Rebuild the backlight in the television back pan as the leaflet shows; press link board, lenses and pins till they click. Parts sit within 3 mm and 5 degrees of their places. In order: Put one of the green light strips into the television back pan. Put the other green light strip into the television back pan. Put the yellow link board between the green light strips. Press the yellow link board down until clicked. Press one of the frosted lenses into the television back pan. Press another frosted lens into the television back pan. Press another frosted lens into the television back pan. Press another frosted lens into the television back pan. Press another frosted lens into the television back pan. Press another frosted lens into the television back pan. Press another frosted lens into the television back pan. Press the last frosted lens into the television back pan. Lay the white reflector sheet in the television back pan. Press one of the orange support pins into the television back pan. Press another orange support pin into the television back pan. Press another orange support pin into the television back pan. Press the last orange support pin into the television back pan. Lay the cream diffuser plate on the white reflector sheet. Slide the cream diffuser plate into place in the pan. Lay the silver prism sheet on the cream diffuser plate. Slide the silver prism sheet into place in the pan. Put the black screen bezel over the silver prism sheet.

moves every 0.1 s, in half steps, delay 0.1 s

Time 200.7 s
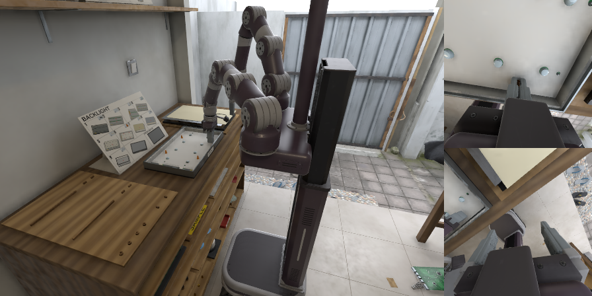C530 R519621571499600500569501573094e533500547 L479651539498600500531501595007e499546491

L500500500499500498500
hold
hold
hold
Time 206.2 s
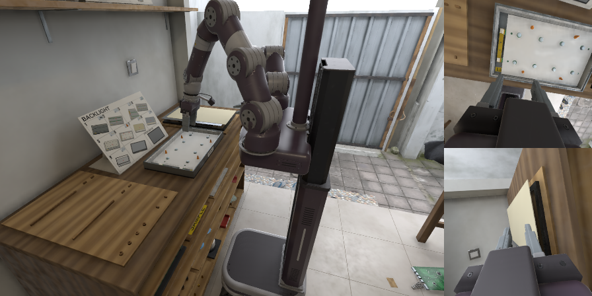C530 R518631610433531567533594489030e558544579 L458606490484598505532500595060e498498452

R480546492
R479544495
R477534502
R478522510
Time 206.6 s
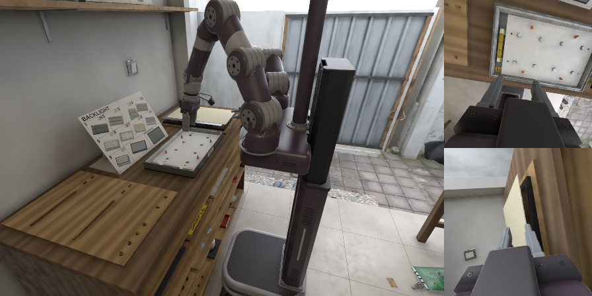C530 R515638609433531567532594489030e553553581 L458606490484598505532500595060e498498452

R479512514
R482508515
R484504514
R486504513500500500491
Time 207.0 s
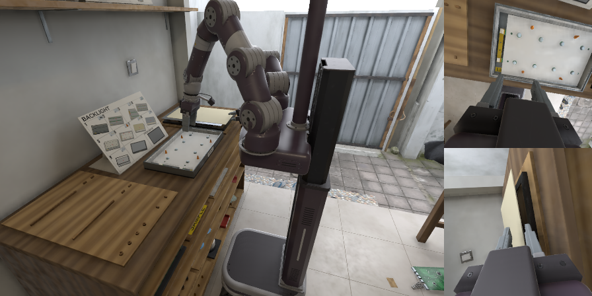C530 R510643612432531567532594489030e548557581 L458606490484598505532500595060e498498452

R492504507
R499502503500500500484
R504500499
R503500497500500500487
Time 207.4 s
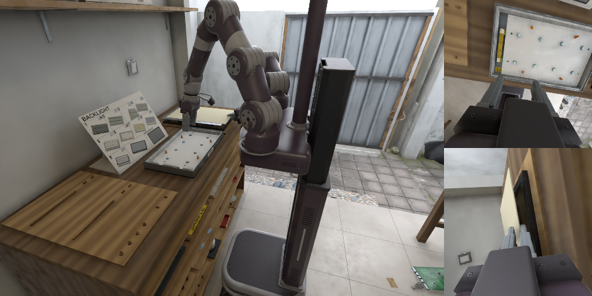C530 R508645614432531567532594489013e546558582 L458607490484598505532500595060e498498452

R503500497
R503502497
R503502497
hold
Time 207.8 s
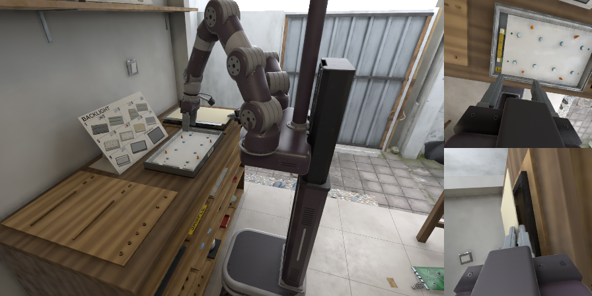C530 R508645614432530567531594490008e547559582 L458606490484598505532500595060e498498452

hold
hold
R499474498499500498500
R497450499500500500500
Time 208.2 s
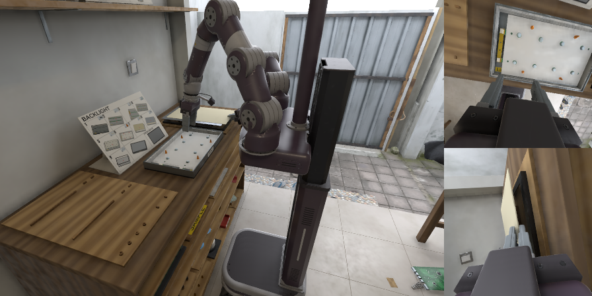C530 R508645614432530567531595490008e547559582 L458607490484598505532500595060e498498452

R497436499501500502500
R495434498501500502500
R492432501501500502500
R490432501501500504500
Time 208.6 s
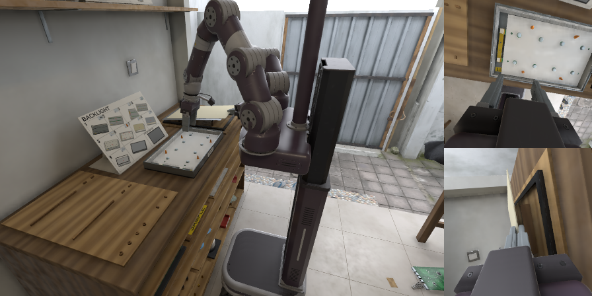C530 R507634614431527567529595490005e547549580 L458607490484599505532500595060e498498452

R490432501501500504500
R492434501501500502500
R496436499
R503438497503498501500
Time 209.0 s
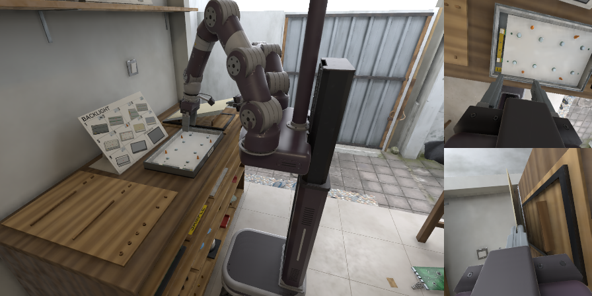C530 R505622614431525568526596491002e545537577 L458607490484599505532500595060e498498452

R519450489503494501500
R536460481501490504500
R548470475501488504500
R553476471504486505500
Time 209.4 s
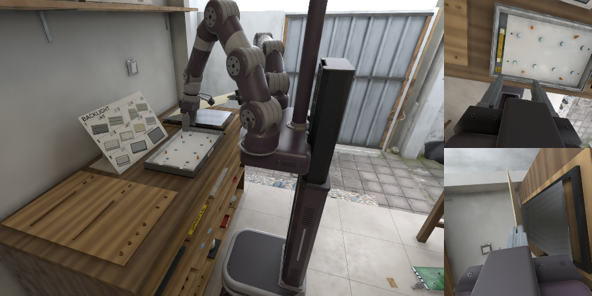C530 R508611613428526564528596492002e551526573 L458607490484599505532500595060e498498452

R549478470504482505500
R543480466501480504500
R536480462501478504500
R529480460501478504500
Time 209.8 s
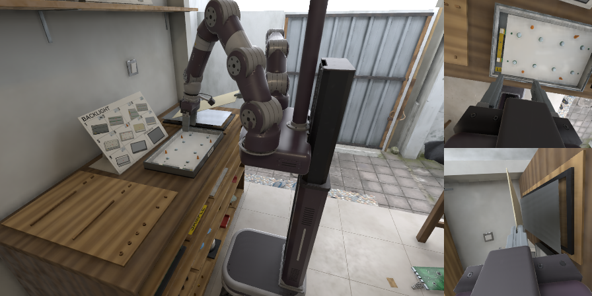C530 R518607606419526553528596496002e565523570 L458606490484599505532500595060e498498452

R520484459501476504500
R512486460501476504500
R503486461501474504500
R494486460501474504500
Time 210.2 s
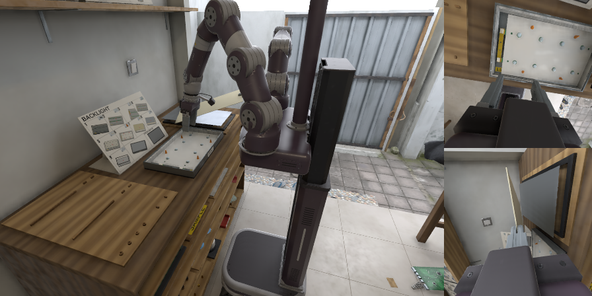C530 R523604598411526536528596501002e572520568 L458606490484599505532500595060e498498452

R488488460501474504500
R482490460501476504500
R476490460499474504500
R470492462499474504500
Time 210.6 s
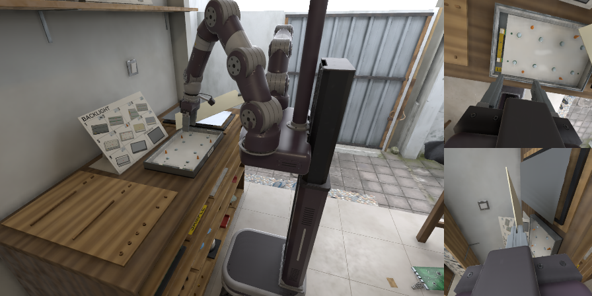C530 R520602590405526518528596506002e572519567 L458606490484598505532500595060e498498452

R465492461499474504500
R461494461499476504500
R459494461499474504500
R455496463499472504500
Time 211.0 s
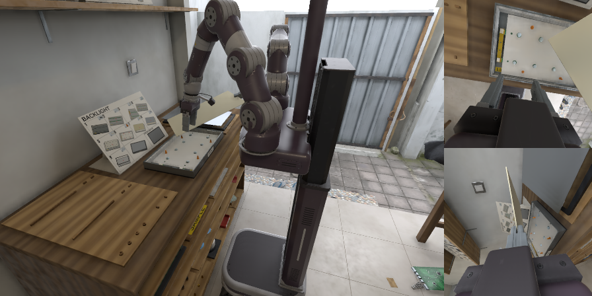C530 R513601582403526499525596511002e567519569 L458606490484598505532500595060e498498452

R452498464499474503500
R449498463499474503500
R447500463499474503500
R445500464499474504500
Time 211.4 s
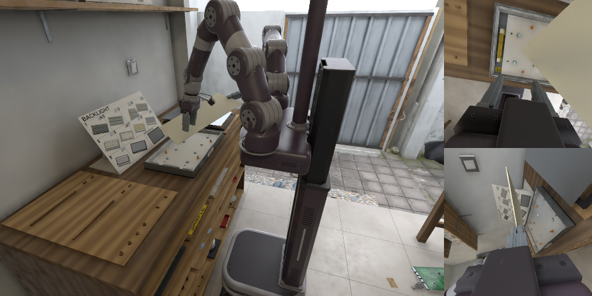C530 R503602575406526479523596516002e557519570 L458606490484598505532500595060e498498452

R441502465499474503500
R440502466499474503500
R440504466499474503500
R440506468497474503500
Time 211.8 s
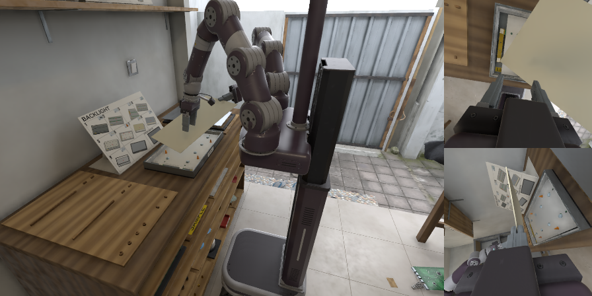C530 R490603568412526460519596520002e545521571 L458606490484598505532500595060e498498452

R438508468497474503500
R437510471499476503500
R438512473499476503500
R440516474499476503500
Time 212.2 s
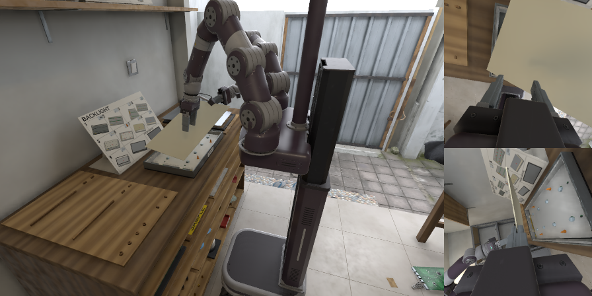C530 R477605562422525443514596523002e532526571 L458606490484598505532500595060e498498452

R443520475499480503500
R446524478497484503500
R459528485
R473528490498498501500
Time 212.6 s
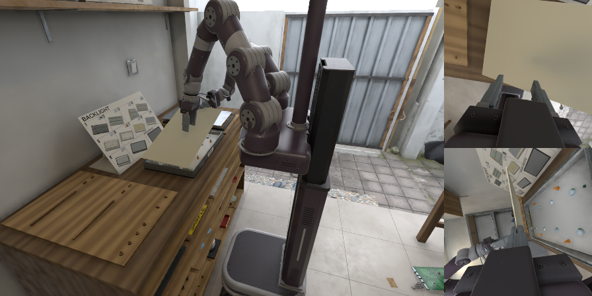C530 R464610557432525431510596525002e520533570 L458607490484598505532500595060e498498452

R488516496
hold
hold
R501496497497500503500
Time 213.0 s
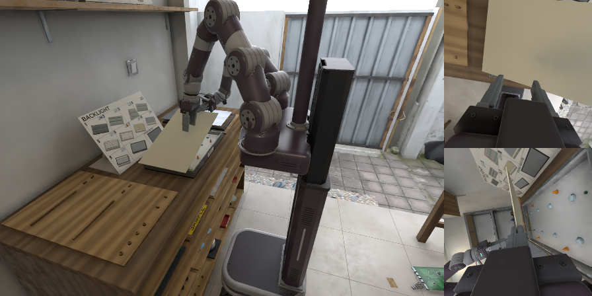C530 R460614556433525430510596526002e517537570 L458606490484598505532500595060e498498452

hold
hold
R501496497496502501500
hold
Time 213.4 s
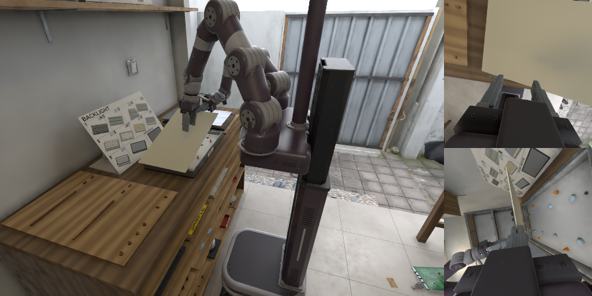C530 R460614556433525430509596525002e517538570 L458607490484599505532500595060e498498452

R503496497496500501500
R503500497496498501500
R502514495492496503500
R502528493491494505500
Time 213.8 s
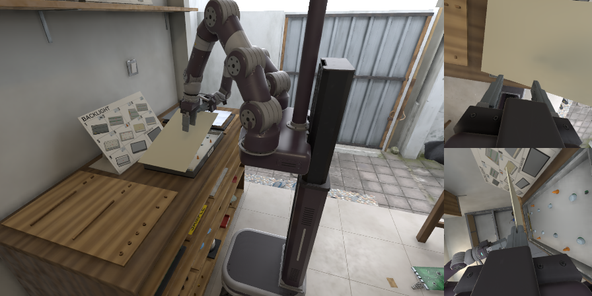C530 R460614556433524430509597525002e517538570 L458606490484598505532500595060e498498452

R502534493493494505500
R503534497498498501510
R504536501500500500506
R503538503
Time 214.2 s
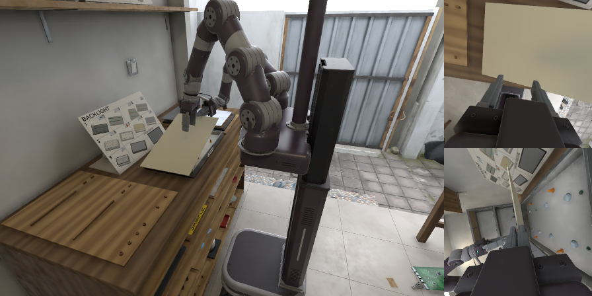C530 R461621555435521427507597521012e515547572 L458607490484598505532500595060e498498452

R503536503506500498505
R503534503513500495510
R503528501517500494500
R502524499519500493504
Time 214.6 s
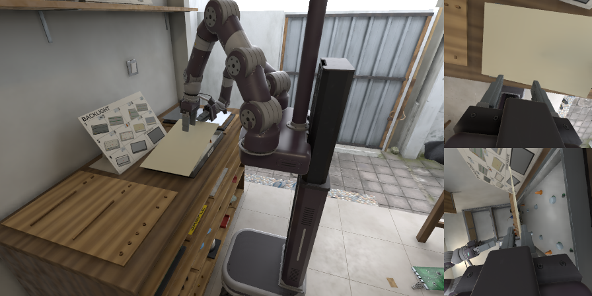C530 R461630556436524427508596525016e515553573 L458607490484598505532500595060e498498452

R502522499519500493500
R502522499519500493500
R502522499519500493500
R502522499519500493504
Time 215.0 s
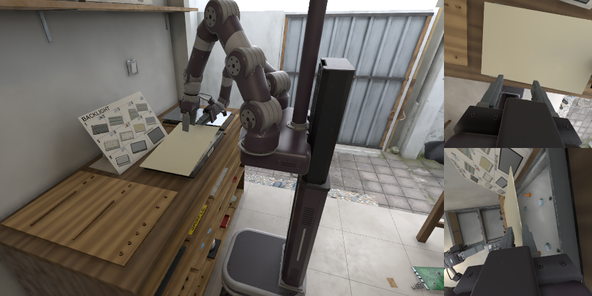C530 R461635557437536431512592538020e514551572 L458607490484598505532500595060e498498452

R501522497519500493500
R501522497519500493500
R501524497517500494500
R504524499515500495500
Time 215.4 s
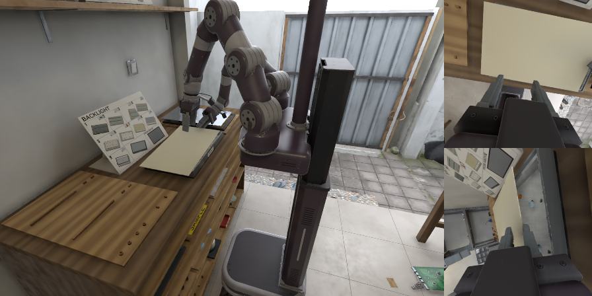C530 R461640557439548437516586549024e513549571 L458607490484598505532500595060e498498452

R503518503511500496500
R505510509
R508496516
R510482522
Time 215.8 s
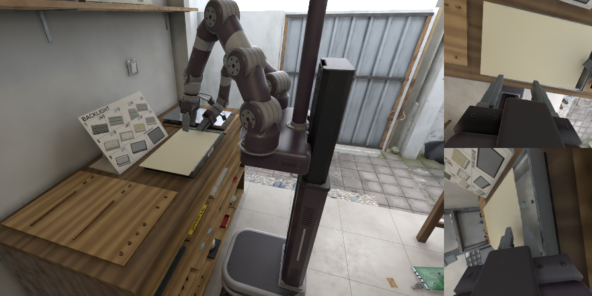C530 R462645558440554441518581556024e512549570 L458607490484598505532500595060e498498452

R510464530
R513452531
R513440531
R512436530
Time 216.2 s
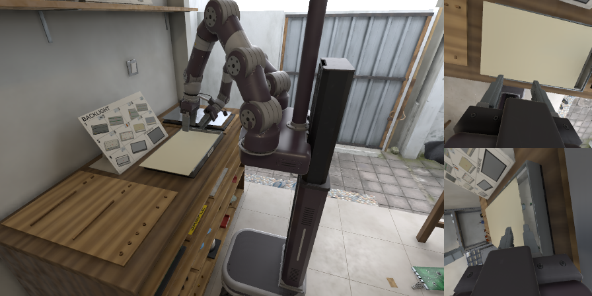C530 R464639564440554441518581556024e516545572 L458607490484598505532500595060e498498452

R508442523
R506454517
R503472508
hold
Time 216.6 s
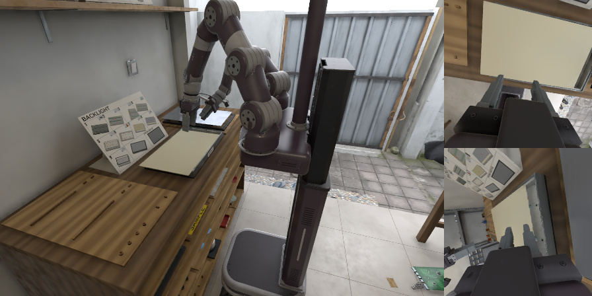C530 R466627569440554441519581556024e519537572 L458607490484598505532500595060e498498452

hold
hold
hold
R507496502495508504500 L494516513503500503492
R513494506492516507500 L486536528505500507480
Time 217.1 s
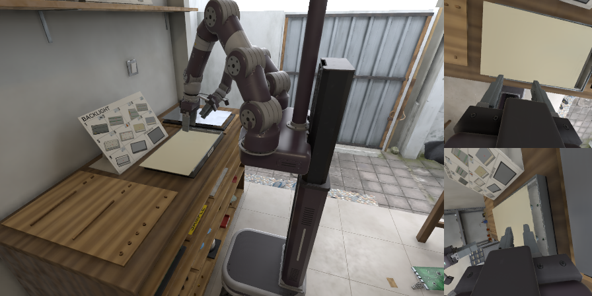C530 R466626570440554441518581556024e519536571 L458607490484598505532500595060e498498452

R517492513486524509500 L478554546503500509500
R519490517484530510500 L473562556504500511488
R523490517483532512500 L470568561505500513500
R523490517485532512500 L470570561505500513487
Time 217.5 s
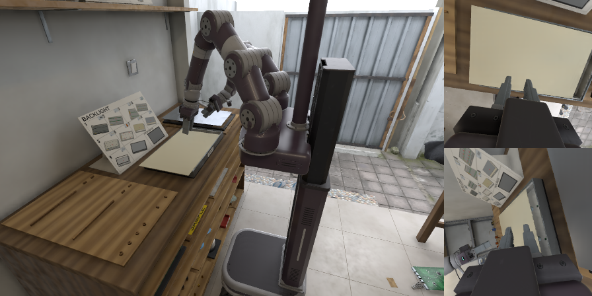C530 R468625572431547445521586547024e524537574 L454615497479598507532500595029e493506461

R523490517485534512500 L471570563506500513500
R523490517486534509500 L470570561506500513495
R526492521486534509500 L475566551506500511500
R527492522488534508503 L483560536505500509500
